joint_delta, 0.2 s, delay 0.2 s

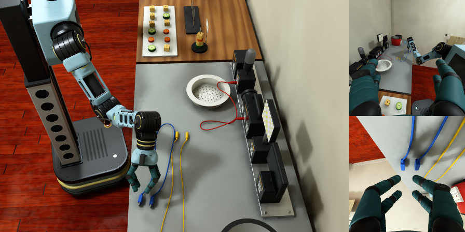R joints 18 27 60 97 -33 -99 -52, 207 -741 941, -27 -58 -77, 90 -44 1, 22, tips 19 -19 131, 19 19 131, -19 19 131, -19 -19 131. L joints 57 28 -16 99 -61 88 -117, 431 65 1239, -18 -96 -22, -98 16 11, 112, tips 19 66 131, 19 -66 131, -19 -66 131, -19 66 131. Torso joints 674. Base. Camera 149 -1308 1981, 18 61 -77, 96 -29 0

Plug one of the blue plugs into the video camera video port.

R472452506483486651618482t500506499i500493499m500493499r500508499 B500500500
